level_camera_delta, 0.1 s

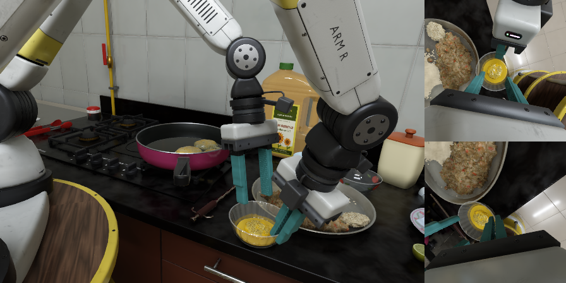R 142 323 420, -18 94 27, 52 33 -79, 5. L 99 277 484, 14 97 -21, -83 0 -55, 55. Camera 1229, 2 33 94, 100 -5 0

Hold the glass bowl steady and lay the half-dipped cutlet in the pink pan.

R500501500500500500501 L506539491500500500500
